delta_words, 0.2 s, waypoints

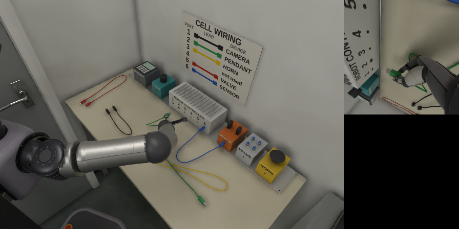R -36 842 784, -12 4 99, 2 100 -4, 1, tips 13 30 105, 13 48 106, 5 38 53, -8 36 47. Base. Camera 905, 0 72 69, 100 1 0

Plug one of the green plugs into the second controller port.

R right 6 down 17 away 24 tipaway 2 ccw 3 tipleft 1 close 1t503525489i505476488m500500501r500500500 B500500500
